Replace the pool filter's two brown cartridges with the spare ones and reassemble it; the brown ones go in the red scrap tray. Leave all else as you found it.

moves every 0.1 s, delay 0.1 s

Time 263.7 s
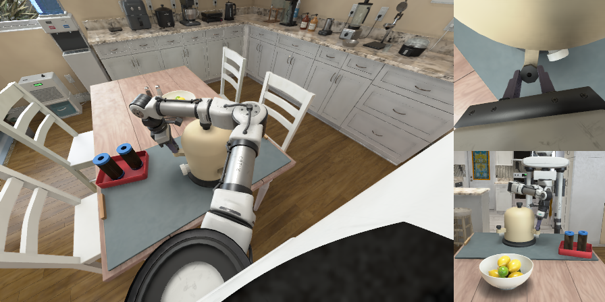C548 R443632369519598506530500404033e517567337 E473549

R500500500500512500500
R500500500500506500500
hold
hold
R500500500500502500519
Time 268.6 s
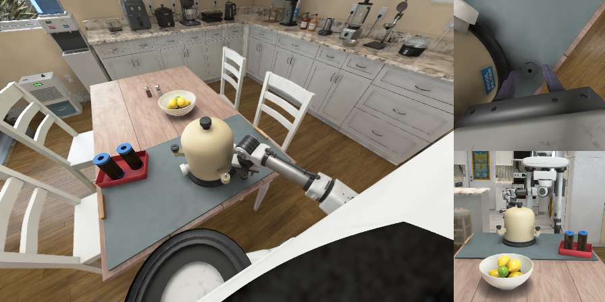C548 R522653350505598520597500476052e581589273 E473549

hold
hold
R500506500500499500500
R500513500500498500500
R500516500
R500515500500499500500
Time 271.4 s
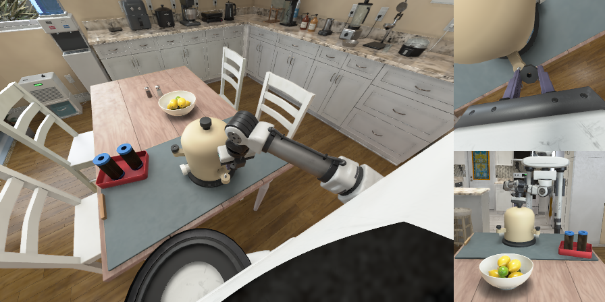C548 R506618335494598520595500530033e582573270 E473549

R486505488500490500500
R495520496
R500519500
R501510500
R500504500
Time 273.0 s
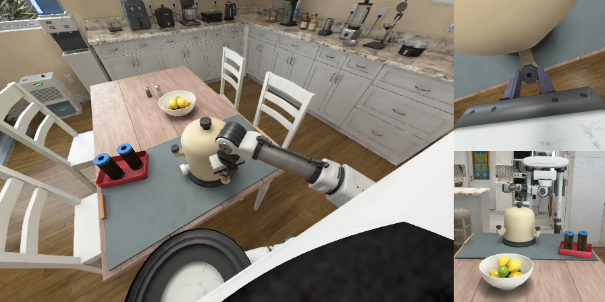C548 R499627334491598519591500541033e581577275 E473549

R500508500
R500508500
hold
hold
hold
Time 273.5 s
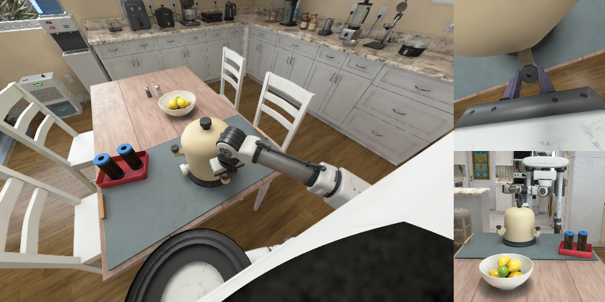C548 R499630334491598519591500541033e581579275 E473549

R501500500500500500510
R501500500500500500505
hold
hold
hold
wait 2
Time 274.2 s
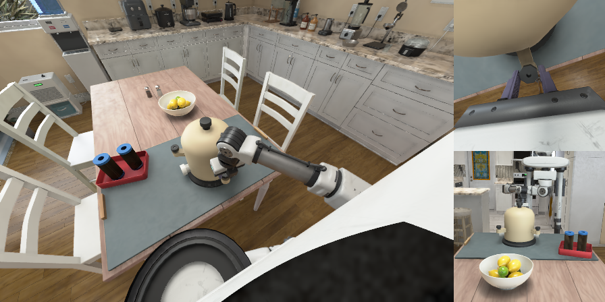C548 R500630334491598519591500541038e581579275 E473549

hold
R502500491e502498492
R504500484e504498485
R506500489e503499485
R506500499
R501500510
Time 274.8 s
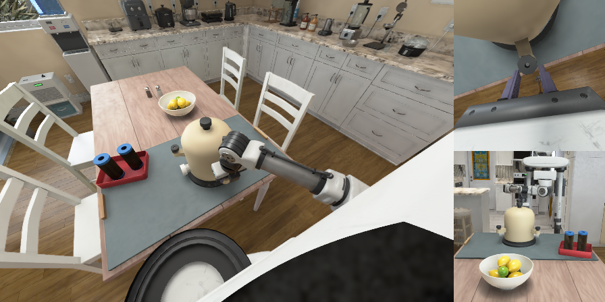C548 R502630330491598519591500541038e582578270 E473549

R495500517
R493500523
R493500521
R494500513
R494500502
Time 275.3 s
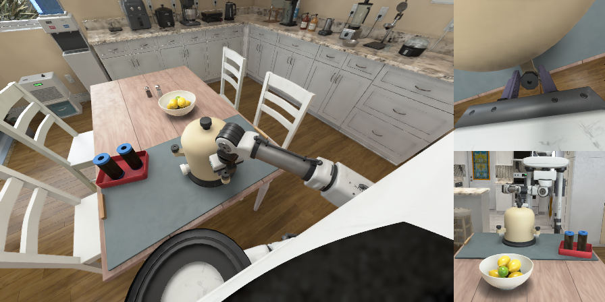C548 R499630338491598518591501541038e580578278 E473549

R499500491
R505500483
R508500479e507500477
R508500480e506499477
R507500488e504498483
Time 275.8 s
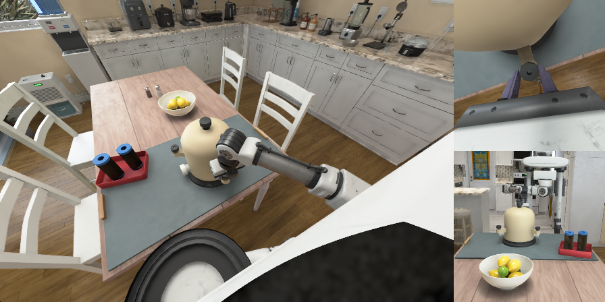C548 R500631332491598519591500541038e581579274 E473549

R507500499e502501492
R501500510e498499507
R495500517
R493500522
R492500521
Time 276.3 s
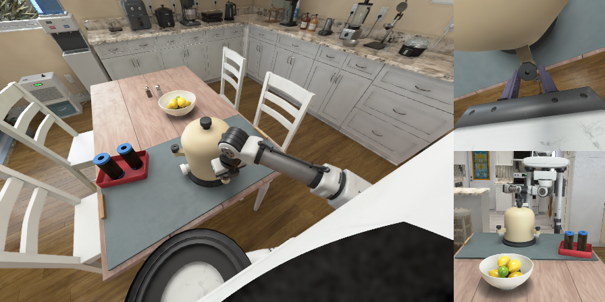C548 R500630334491598518591501542039e582578273 E473549

R493500514
R494500502
R499500491
R506500483
R509500479
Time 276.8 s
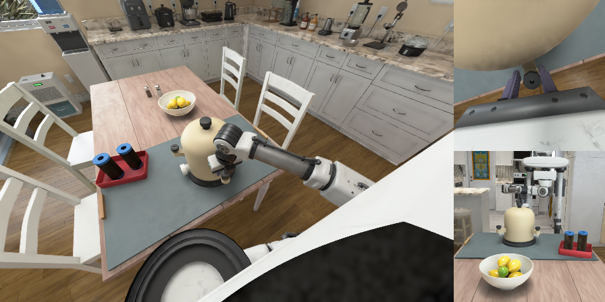C548 R498630336491598519591500541038e580578279 E473549

R508500480
R508500489
R507500500
R501500510
R494500517
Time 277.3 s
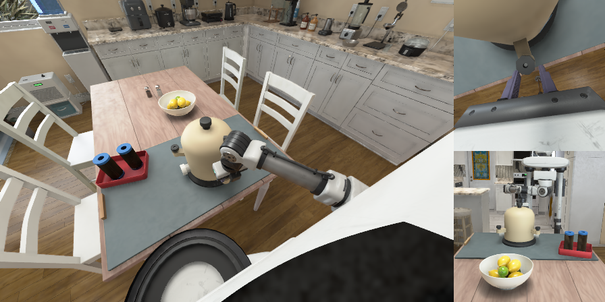C548 R502630331491598519591500541038e582579269 E473549

R492500522e494496524
R493500522e494496522
R493500513e495497516
R494500502e498498507
R499500491
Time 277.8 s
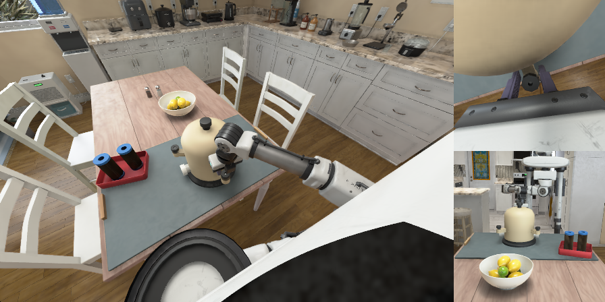C548 R498631338491598519591500541038e580578279 E473549

R506500484
R509500480
R508500480
R507501488
R506500499
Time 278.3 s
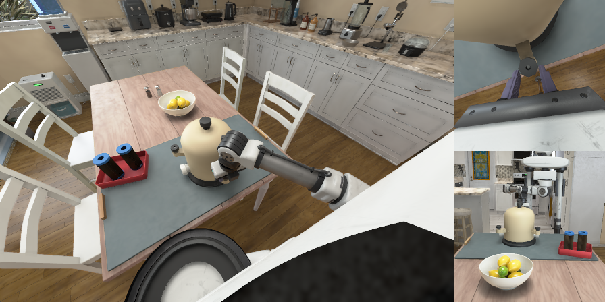C548 R501631330491598519591500541038e582579271 E473549

R501500510
R495500517
R493500522
R493500522
R493500513
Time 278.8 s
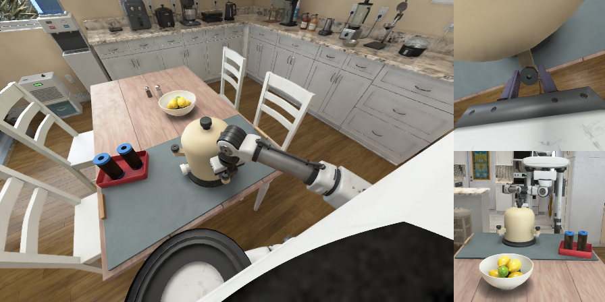C548 R499631336491598518591501542039e581579276 E473549

R494500502e498496507
R499500491e502497495
R506500483e505500483
R508500479e506500477
R508500480
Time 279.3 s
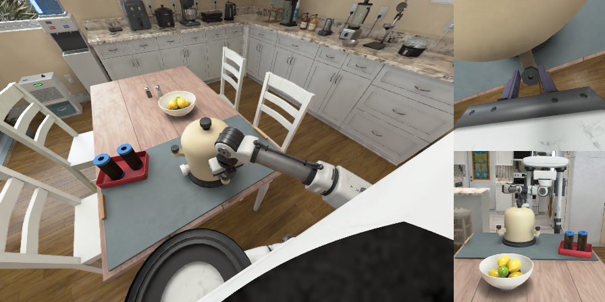C548 R499631334491598519591500541038e581579276 E473549

R508500488
R507500498
R500501510
R494501518
R492500523
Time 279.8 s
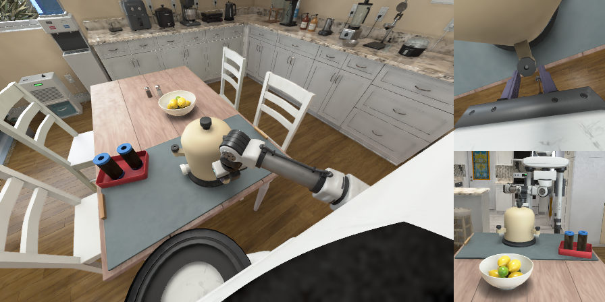C548 R501631332491598519591501542039e582579271 E473549

R494500521
R497500514
R500500506
hold
hold
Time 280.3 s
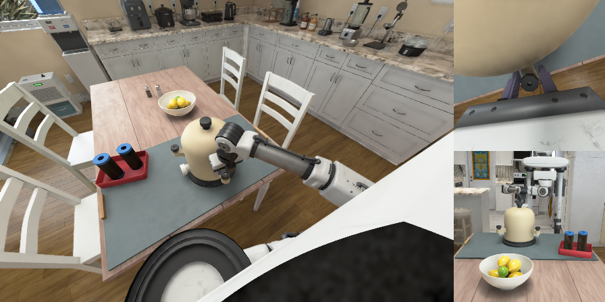C548 R498631339491598519591501541038e580579279 E473549

R497500500
R495500497
R499500490
R506500483
R508500479e507499477
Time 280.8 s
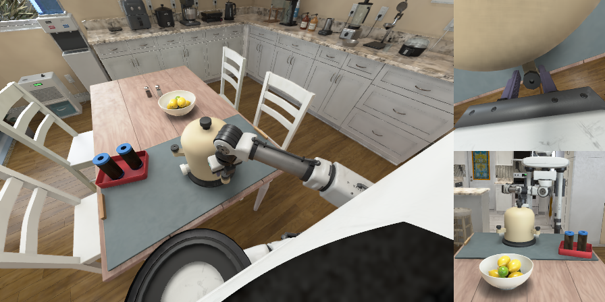C548 R498631336491598519591500541038e580578278 E473549

R508500480e506498477
R507500488
R507500499
R501500510
R495500517
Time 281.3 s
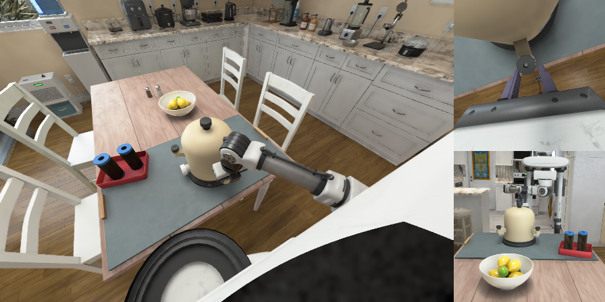C548 R502631330491598519591500541038e583579269 E473549

R493500522
R492500521
R493500514
R494500502
R499500490
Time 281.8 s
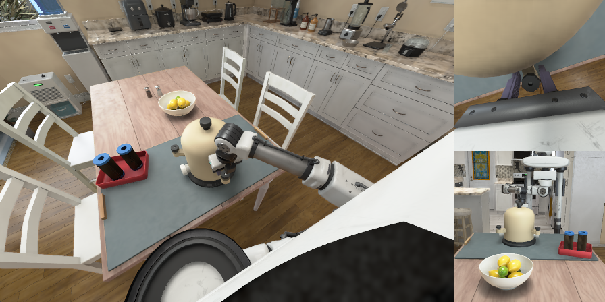C548 R498631338491598519591500541038e580579279 E473549

R506500483
R508500479
R508500480e506499478
R508500488e504497483
R507500499
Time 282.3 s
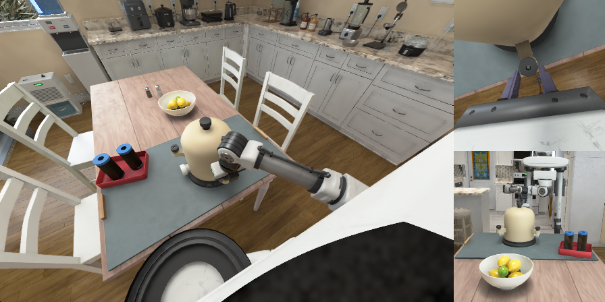C548 R501631330491598519591500541038e582579271 E473549

R501500510
R494500517
R492500523
R493500522
R493500513
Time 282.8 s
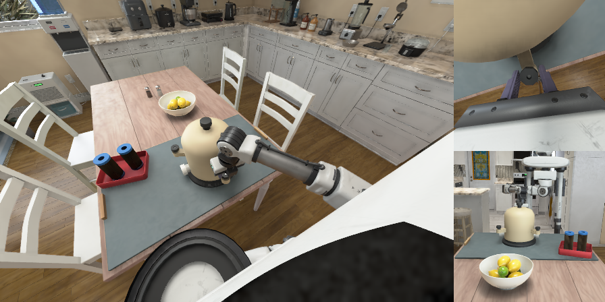C548 R499631336491598518591501542039e581579276 E473549

R494500502
R499500491
R506500483
R508500478
R508500481
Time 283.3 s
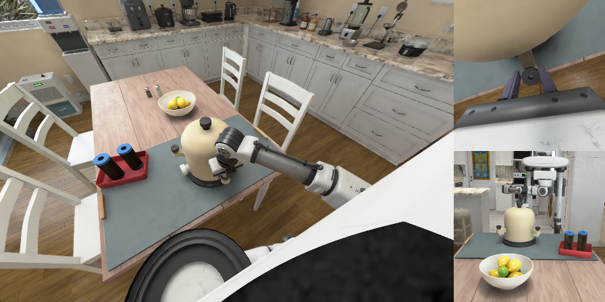C548 R499632334491598519591500541038e581579276 E473549

R504500497e502498494
R500500514e497497511
R495500523e494498522
R491500522e493498524
R496499505
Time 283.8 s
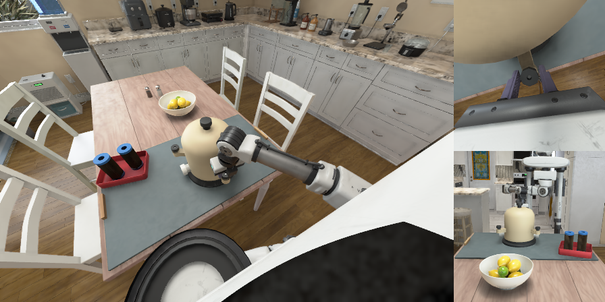C548 R499631337491598518591501541038e581579276 E473549

R501500484
R507500474
R510500477
R505500496
R499500518
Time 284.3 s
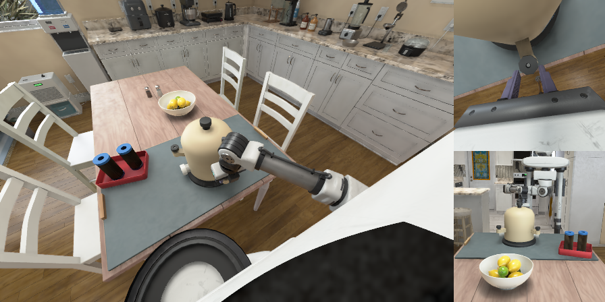C548 R501631330491598519591500541038e582579270 E473549

R493501527
R492500524e493497525
R496500504e498496507
R501500483e504499487
R507500474e507501475
